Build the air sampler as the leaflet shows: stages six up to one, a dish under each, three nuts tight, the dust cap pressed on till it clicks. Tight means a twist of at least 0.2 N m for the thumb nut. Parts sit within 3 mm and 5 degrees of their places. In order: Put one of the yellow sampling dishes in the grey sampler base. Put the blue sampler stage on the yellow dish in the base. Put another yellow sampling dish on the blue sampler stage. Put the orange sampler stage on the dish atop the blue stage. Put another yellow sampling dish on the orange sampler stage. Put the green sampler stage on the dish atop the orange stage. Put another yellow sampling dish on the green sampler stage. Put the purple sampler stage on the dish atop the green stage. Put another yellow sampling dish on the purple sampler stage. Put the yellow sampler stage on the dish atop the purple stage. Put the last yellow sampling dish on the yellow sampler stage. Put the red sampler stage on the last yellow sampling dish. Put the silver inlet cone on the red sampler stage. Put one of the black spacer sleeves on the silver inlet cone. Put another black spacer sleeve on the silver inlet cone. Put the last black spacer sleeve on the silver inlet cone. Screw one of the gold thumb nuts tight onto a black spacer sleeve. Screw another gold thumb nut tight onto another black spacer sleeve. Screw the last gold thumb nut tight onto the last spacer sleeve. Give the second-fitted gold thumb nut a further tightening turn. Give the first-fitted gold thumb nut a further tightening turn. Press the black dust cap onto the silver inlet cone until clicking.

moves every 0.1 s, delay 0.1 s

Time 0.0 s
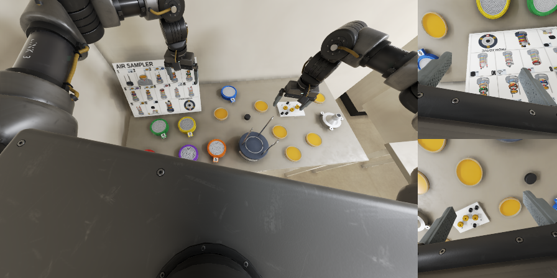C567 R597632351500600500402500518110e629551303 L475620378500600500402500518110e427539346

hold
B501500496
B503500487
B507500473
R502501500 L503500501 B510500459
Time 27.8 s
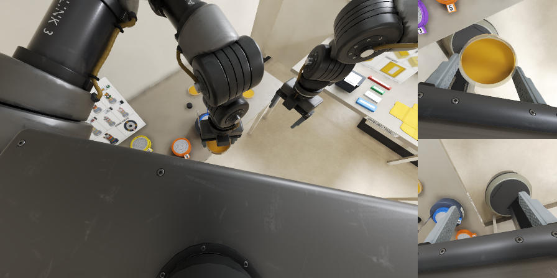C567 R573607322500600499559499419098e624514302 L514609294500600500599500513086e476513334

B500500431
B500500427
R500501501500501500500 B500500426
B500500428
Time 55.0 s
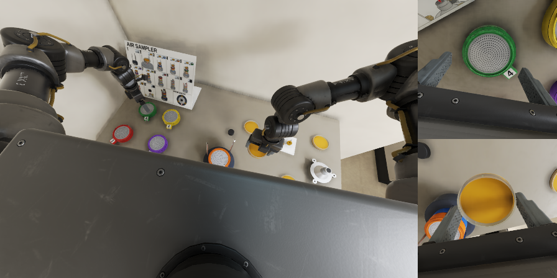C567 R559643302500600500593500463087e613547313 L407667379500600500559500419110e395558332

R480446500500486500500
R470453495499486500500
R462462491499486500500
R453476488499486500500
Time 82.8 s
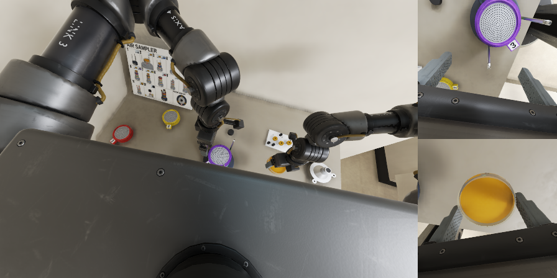C567 R581652288499600500599501511085e638560292 L504621303500600500471500404110e469525342

R462463528 L459524539500486501500
R464459525e458453534 L465530539500486501500
R465457521e456444528 L468532540500486500500
R464455517 L467532541500487500500
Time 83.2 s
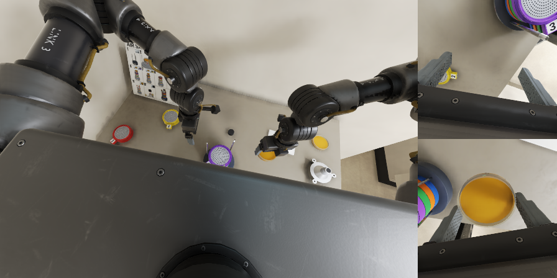C567 R566638298500600500599500511085e622546308 L488631318500600500490500401110e444533346

R462456511 L465531541501487500500
R457459505 L464530540501487500500
R453464498 L463529539501486500500
R449474492 L463528540500486500500
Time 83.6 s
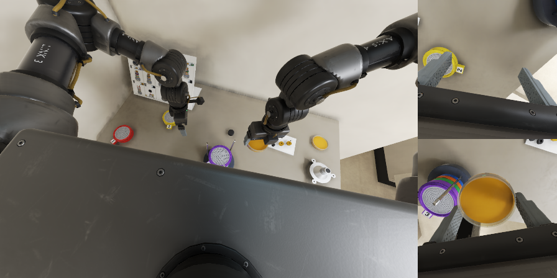C567 R550622302500600500599500511085e605527315 L474644334500600499508499400110e425543345

R445485487e437483511 L464529540501486500500e469514491
R445496485 L466531540501487500500
R449503485 L468532540501487500500
R457506488 L468530539500487500500
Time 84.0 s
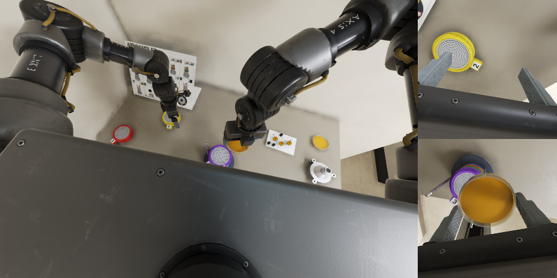C567 R529616297500600500599500511085e582519319 L460655350500600500526500403110e413549342

R467507491 L470527536500488500500
R481505494 L475522531501490500500
L480517523501492500500
L489509513
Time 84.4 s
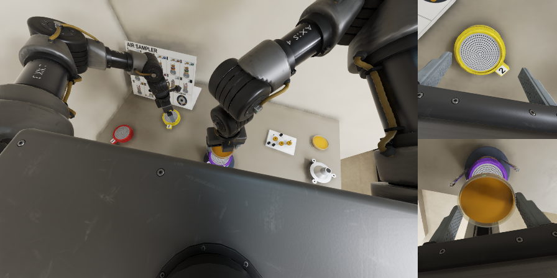C567 R518618293500600500599500511085e566522320 L449666363500600499541499409110e409556339

hold
L501500501
hold
hold
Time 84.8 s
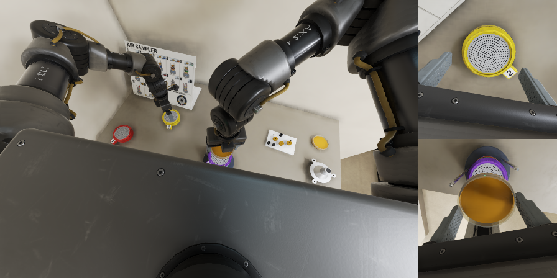C567 R518618293500600500599500511085e565522321 L446668366500600500543500410110e408558339

R500511501
R500523501
R501536501
R501541500
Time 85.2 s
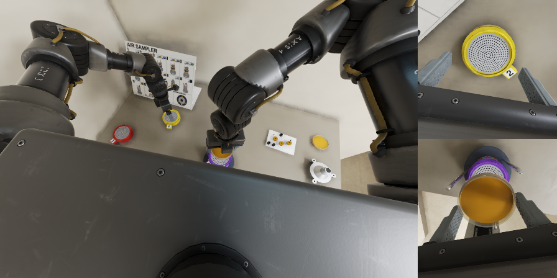C567 R518624294500600500599500511085e565526321 L446668366500600500543500410110e408558339

R500541500
R500537500e494531501
R500529500
R500522499
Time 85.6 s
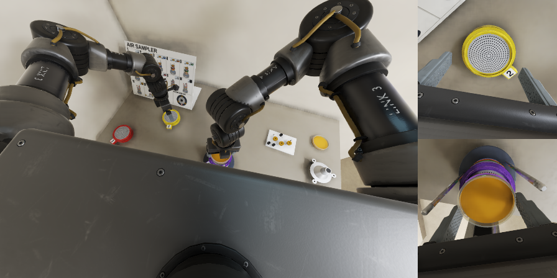C567 R518638294500600500599500511085e563540323 L446668365500600500543500410110e408558339

R500515500
R501510500
R501507500
R500505499
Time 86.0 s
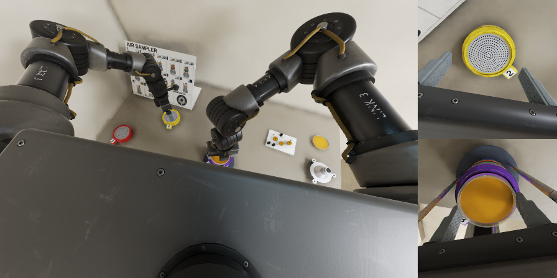C567 R518645294500600500599500511085e563546323 L446667365500600500543500410110e408558339

R500503499
R500501500
hold
hold
R500500500
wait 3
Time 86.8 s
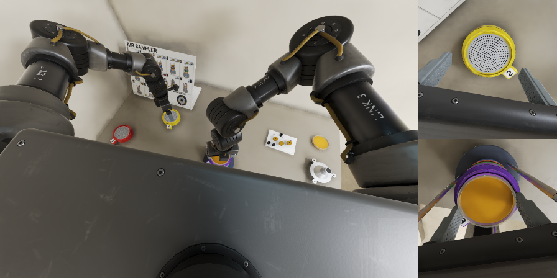C567 R518646294500600500599500511085e563547323 L446667365500600500543500410110e408558339

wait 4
R500500500500500500512 L500510499
L500521497
L499529496
L499529498
L499525499
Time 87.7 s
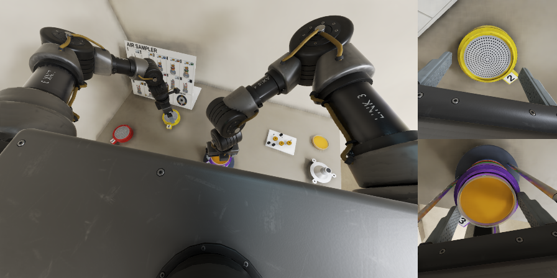C567 R518646294500600500599500511097e563547323 L446674365500600500543500410110e410562339

L501520500
L500511500501499500500
hold
hold
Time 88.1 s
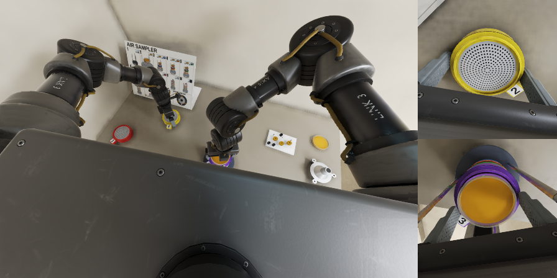C567 R518646294500600500599500511097e563547323 L446682364500600500543500410110e412568338

L500499500500500500460
L500500500500500500460
L500500500500500500460
L501500500500500500490
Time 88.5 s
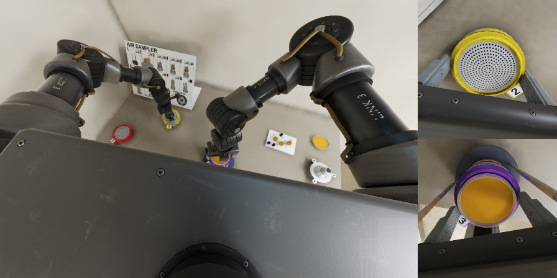C567 R518646294500600500599500511097e563547323 L446682365500600500544500410105e412568338

L500500500500500500490
L500500500500500500490
R500498500 L500498500
R500487500 L501489500500501500500
R500474500 L502477498
R500459499 L509464491500505500500
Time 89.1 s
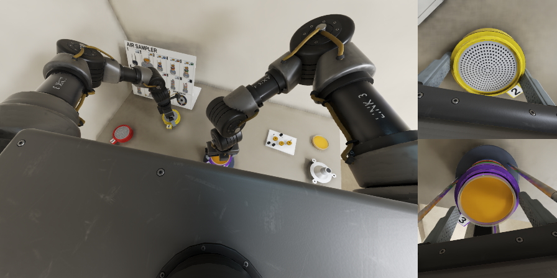C567 R518644294500600500599500511097e563546322 L446681364500600500543500410105e412567338

R501450499500500500504 L516456482500509500500
R506447501 L524452475500511500500
R515452503 L528454471499512500500
R531466508 L531456469499512500500e510472507
